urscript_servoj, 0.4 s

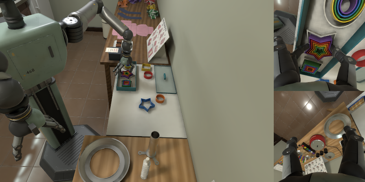R joints 145 38 -126 122 -70 36 76, 439 -205 355, 0 0 -100, 0 100 0, 126, tips 0 -75 145, 23 74 147, 0 74 147, -23 74 147. L joints 80 121 -112 114 -59 -4 -44, 158 581 44, 1 -5 -100, 56 83 -4, 56, tips 0 39 145, 23 -97 134, 0 -35 147, -23 -92 136. Torso joints 771. Base. Camera 860 -241 896, -41 58 -70, 79 61 5
servoj([2.5290, 0.6692, -2.2012, 2.1227, -1.2241, 0.6235, 1.3272]) # right
rq_move(0) # right
set_thumb([0.000, -0.075, 0.145]) # right
set_index([0.023, 0.074, 0.147]) # right
set_middle([0.000, 0.074, 0.147]) # right
set_ring([-0.023, 0.074, 0.147]) # right
servoj([1.3886, 2.1098, -1.9618, 1.9904, -1.0240, -0.0715, -0.7664]) # left
rq_move(142) # left
set_thumb([0.000, 0.039, 0.145]) # left
set_index([0.023, -0.097, 0.134]) # left
set_middle([0.000, -0.035, 0.147]) # left
set_ring([-0.023, -0.092, 0.136]) # left
set_torso([0.771])
set_base([0.000, 0.000, 0.0000])

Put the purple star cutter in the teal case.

servoj([1.3889, 2.1092, -1.9636, 1.9904, -1.0213, -0.0724, -0.7663]) # left
rq_move(128) # left
set_thumb([0.000, 0.044, 0.145]) # left
set_index([0.023, -0.098, 0.134]) # left
set_middle([0.000, -0.039, 0.147]) # left
set_ring([-0.023, -0.093, 0.136]) # left
set_base([0.000, 0.000, -0.0003])
